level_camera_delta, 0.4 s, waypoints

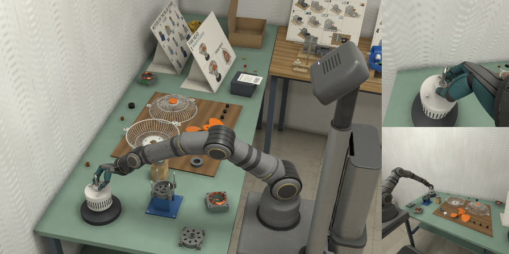R -340 1168 1250, -45 84 -30, -57 -1 82, 20, tips 15 27 103, 19 60 107, 5 59 107. Base. Camera 1297, -1 59 81, 100 1 0

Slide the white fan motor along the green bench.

R515501474500476498485t502528485i497466486m499479492
